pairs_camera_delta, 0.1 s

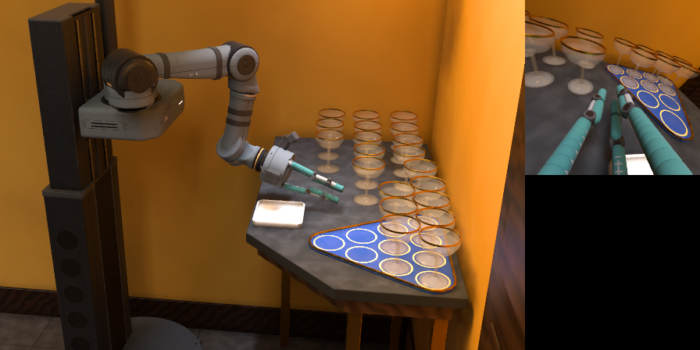R 192 43 1756, 91 38 -16, 7 -54 -84, 25. Base. Camera 801, 1 -91 -40

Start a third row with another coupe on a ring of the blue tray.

position x=-18 y=-20 z=+45 rotation rx=+0.0 ry=+1.8 rz=+0.8 | base forward=+0 left=+0 turn_left=+0.0
